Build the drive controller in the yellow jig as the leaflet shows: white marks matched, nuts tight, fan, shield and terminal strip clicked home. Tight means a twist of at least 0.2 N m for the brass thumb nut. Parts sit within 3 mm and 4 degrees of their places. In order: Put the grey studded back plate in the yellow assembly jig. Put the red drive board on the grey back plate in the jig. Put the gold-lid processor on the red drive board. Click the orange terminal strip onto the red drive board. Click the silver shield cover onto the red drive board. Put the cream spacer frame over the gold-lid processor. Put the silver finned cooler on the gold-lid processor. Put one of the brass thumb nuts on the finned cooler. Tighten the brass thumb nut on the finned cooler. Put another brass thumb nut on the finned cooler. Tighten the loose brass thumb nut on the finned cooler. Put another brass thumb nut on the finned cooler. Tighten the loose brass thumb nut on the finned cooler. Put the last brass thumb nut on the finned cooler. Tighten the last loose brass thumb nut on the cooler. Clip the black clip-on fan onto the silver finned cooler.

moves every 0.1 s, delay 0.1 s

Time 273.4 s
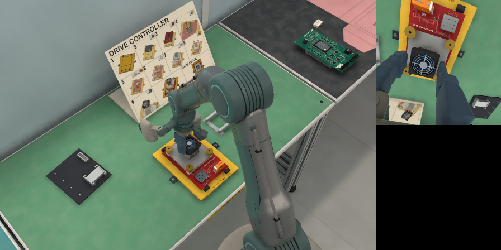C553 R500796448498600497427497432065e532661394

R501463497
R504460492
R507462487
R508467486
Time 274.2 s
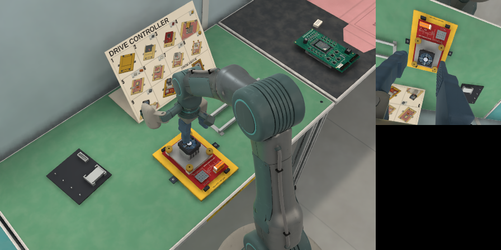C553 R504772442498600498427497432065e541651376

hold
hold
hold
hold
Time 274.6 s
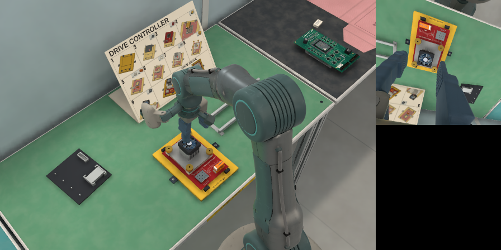C553 R504772442498600497427497432065e541651376

hold
hold
hold
hold
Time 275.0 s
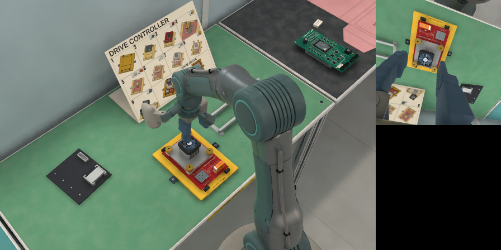C553 R504772442498600497427497432065e541651376

hold
hold
hold
hold
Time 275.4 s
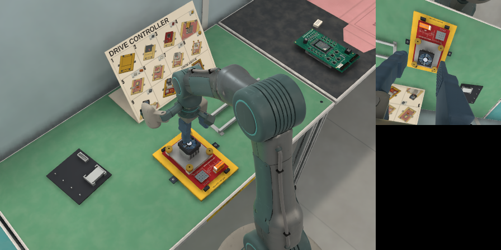C553 R504772442498600497427497432065e541651376

done
